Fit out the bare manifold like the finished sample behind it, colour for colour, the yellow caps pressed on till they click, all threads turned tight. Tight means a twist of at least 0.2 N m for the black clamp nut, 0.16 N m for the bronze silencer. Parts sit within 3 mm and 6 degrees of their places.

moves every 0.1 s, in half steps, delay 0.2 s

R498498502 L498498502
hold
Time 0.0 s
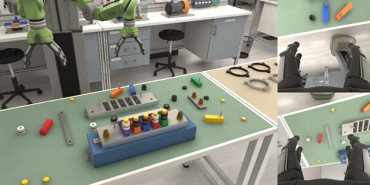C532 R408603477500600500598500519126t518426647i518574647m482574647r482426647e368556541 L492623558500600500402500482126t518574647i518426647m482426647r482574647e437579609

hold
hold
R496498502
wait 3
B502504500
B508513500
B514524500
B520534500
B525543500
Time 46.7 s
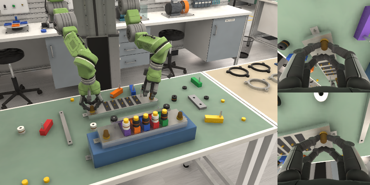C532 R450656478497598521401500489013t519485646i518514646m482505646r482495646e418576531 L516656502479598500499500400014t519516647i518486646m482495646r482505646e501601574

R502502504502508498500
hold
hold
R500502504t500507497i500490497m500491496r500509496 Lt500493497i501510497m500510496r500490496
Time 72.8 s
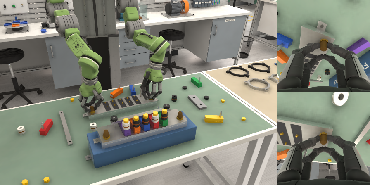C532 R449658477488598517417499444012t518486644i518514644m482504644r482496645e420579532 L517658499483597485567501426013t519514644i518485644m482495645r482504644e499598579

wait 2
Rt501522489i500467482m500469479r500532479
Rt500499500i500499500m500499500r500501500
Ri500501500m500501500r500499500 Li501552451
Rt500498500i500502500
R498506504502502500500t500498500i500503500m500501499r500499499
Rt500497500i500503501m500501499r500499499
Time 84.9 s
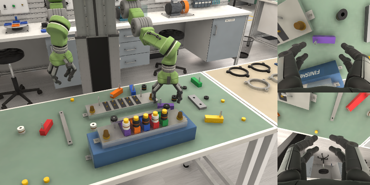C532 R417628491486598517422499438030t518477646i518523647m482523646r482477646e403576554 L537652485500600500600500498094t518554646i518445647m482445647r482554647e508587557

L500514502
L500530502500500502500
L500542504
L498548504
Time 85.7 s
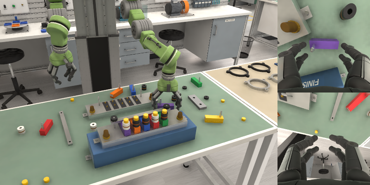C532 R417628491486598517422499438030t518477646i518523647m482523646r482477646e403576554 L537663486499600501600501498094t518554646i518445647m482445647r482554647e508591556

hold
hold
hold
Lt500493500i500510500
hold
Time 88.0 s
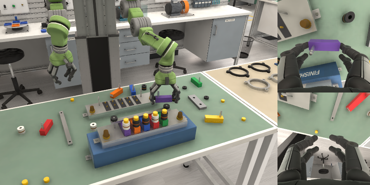C532 R417628491486597517422499438030t518477646i518523647m482523646r482477646e403578554 L533651485501600499599499513075t518546646i518455646m482445647r482554647e507588558

L402498499500414502500
L402498501500414502500
L402500505500414502500
L398500507500412502500
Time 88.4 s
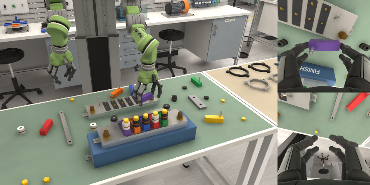C532 R417628491486597517422499438030t518477646i518523647m482523646r482477646e403578554 L512650485501600500573500568075t518546646i518455646m482445647r482554647e500585561

L396500506500414502500
L396500506500414502500
L396500508500416502500
L406500507498426502500e473492494
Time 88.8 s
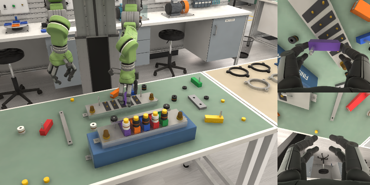C532 R417628491486597517422499438030t518477646i518523647m482523646r482477646e403578554 L490651486501600500517500599075t518546646i518455646m482445647r482554647e494582563

L422502506498438502500e477498494
L454508503500462502500
L484512501500486502500
L498512502
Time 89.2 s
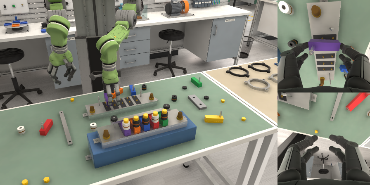C532 R417628491486598517422499438030t518477646i518523647m482523646r482477646e403578554 L472651487501600500469501595075t518546646i518455646m482445647r482554647e488580562

hold
L500500502
hold
hold
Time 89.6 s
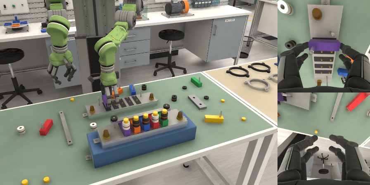C532 R417628491486597517422499438030t518477646i518523647m482523646r482477646e403578554 L470653487500600500464500593075t518546646i518455646m482445647r482554647e487580562

hold
L500500502500498500500
L500502502500498498500
L500504502
L500506502
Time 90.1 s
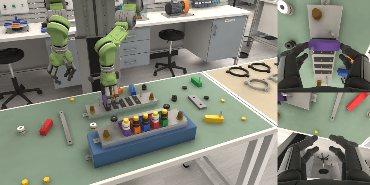C532 R417628491486598517422499438030t518477646i518523647m482523646r482477646e403578554 L470654487500600500463500593075t518546646i518455646m482445647r482554647e487580562

L500506502
L500506502
L500506502
L500506502
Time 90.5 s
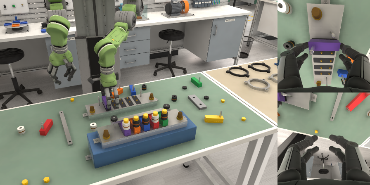C532 R417628491486598517422499438030t518477646i518523647m482523646r482477646e403578554 L470655487501600500463500593075t518546646i518455646m482445647r482554647e487581561

L500506502
L500504502
L500502502
L500502502
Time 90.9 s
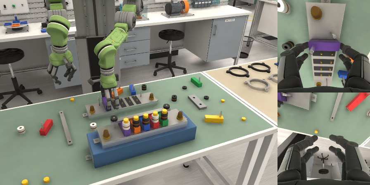C532 R417628491486598517422499438030t518477646i518523647m482523646r482477646e403578554 L470657487501600500463500593075t518546646i518455646m482445647r482554647e487581561

hold
hold
Lt500509500i500491500
Lt500512499i500487499
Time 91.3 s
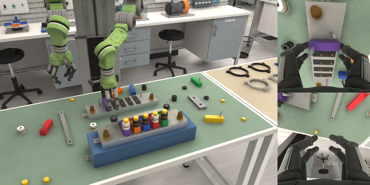C532 R417628491486598517422499438030t518477646i518523647m482523646r482477646e403578554 L470658487501600500463500593075t518546646i518455646m482445647r482554647e487582561

Lt500514499i500487499
Lt500509500i500491499
Lt500502501i500499500
Lt500498501i500502501
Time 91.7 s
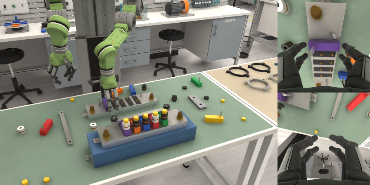C532 R417628491486598517422499438030t518477646i518523647m482523646r482477646e403578554 L470658487501600500463500593099t518559645i518444646m482445647r482554647e487582561

Lt500497501i500503501
hold
hold
R493506490498492498500t500497500i500504500m500504500r500496500 L500482502t500496500
R486514473498482496500t500491500i500509500m500510500r500490500 L506464506500498500500t500493501i500508501m500508501r500492501
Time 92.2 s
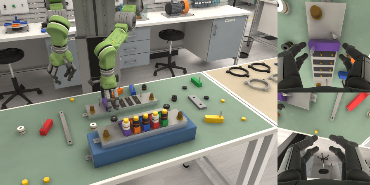C532 R417628491486598517422499438030t518477646i518523647m482523646r482477646e403578554 L470658487501600500463500593097t518558647i518445647m482445647r482554647e487582561

R476526450495468492500t500486500i500514500m500515500r500485500 L535454513500490500500t500498500i500501500m500501500r500501500
R467538428491456491500t500483500i500517500m500517500r500482500 L566452521502480500500i500499500m500499500r500501500
R462544417489450489500t500482500i500519500m500518500r500481500e493540458 L586460528502474500500t500502499
R459546411489446487500t500482500i500519500m500519500r500481500 L599468531500472500500
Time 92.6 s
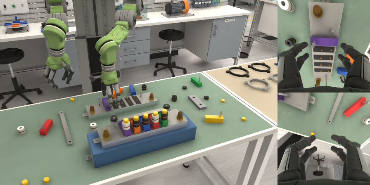C532 R414631485487598514431501427045t518469646i518530647m482531646r482470647e403583550 L473651488501600500460501592088t518553647i518449647m482449647r482551647e488579563

R457548409491446487500 L603470535500470500500
R459546413491448487500 L601470535502470498500
R466540422493454488500 L599472533502470498500
R473536438495462490500 L601472533502470498500
